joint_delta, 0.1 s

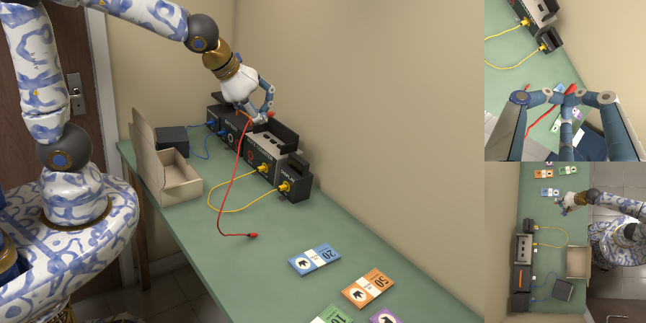R joints 44 -10 -1 122 19 32 27, 405 -283 361, 56 -31 -77, -2 -93 36, 0, tips 0 -9 133, 5 3 130, -7 6 134. Torso joints 542. Base. Camera -314 -730 745, 70 49 -52, 60 -80 6

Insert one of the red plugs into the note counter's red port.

R509496611568419373639499t500514490i486493489m518488483 B500500500
